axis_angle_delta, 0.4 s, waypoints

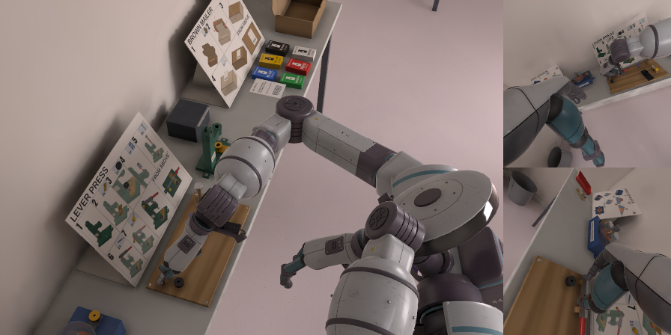R 762 -88 67, 30 -23 -93, 59 80 -1, 21, tips 21 29 153, 22 87 155, 9 55 93. L 392 88 346, 0 0 -100, -100 0 0, 119, tips 21 14 152, 30 -130 154, 6 -130 154. Base. Camera 497 734 1460, 4 -65 -76, -100 -6 -1

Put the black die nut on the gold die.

right position: -0.2 1.9 -2.2; rotation: -0.39 -0.87 0.29 1.9; gripper: 2.1; thumb: 0.0 -0.1 0.0; index: 0.0 0.1 0.0; middle: 0.0 -0.1 0.0
left position: 0.0 -0.1 0.0
base: 0.0 0.0 0.0
